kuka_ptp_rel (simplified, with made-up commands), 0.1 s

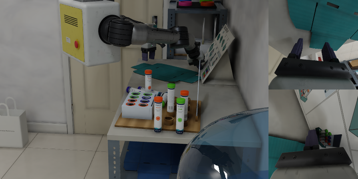R joints 81 -5 -113 39 74 -40 15, 742 42 894, 57 13 -81, 61 -73 31, 0. L joints 85 49 -105 86 90 -72 -35, 561 334 908, -4 -1 -100, -95 -31 4, 59. Torso joints 361. Base. Camera -741 -1607 1528, 49 80 -34, 85 -53 0

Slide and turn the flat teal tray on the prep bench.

R: GRIP(0.1)
